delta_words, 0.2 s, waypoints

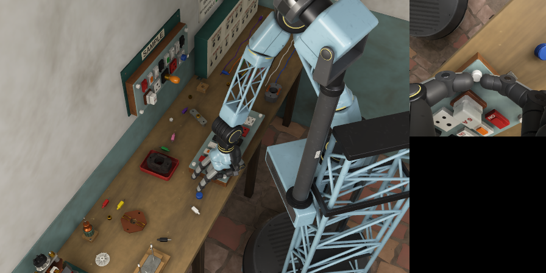R 83 1503 1047, -1 100 0, -95 0 -31, 8, tips 0 -18 157, 30 109 168, 0 13 159, -30 110 168. Camera 2347, 1 77 64, 100 -1 0

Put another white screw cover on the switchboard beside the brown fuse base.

R down 1 open 2t500500501i500500501m500501500r500500500
